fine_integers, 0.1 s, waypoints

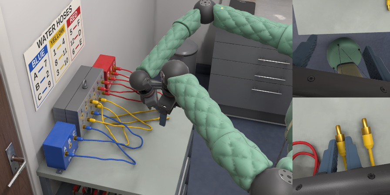R 716 -87 33, -40 -25 -88, -29 95 -14, 14. L 636 243 302, 9 -20 -97, -26 -95 17, 81. Base. Camera 501 1300 1238, 15 -76 -63, -98 -20 1
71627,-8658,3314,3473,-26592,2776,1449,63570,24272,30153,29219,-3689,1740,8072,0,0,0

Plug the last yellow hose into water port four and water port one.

71627,-8658,13314,3472,-26565,2742,49,63569,24220,30138,29158,-3701,1841,8072,13,-1,0
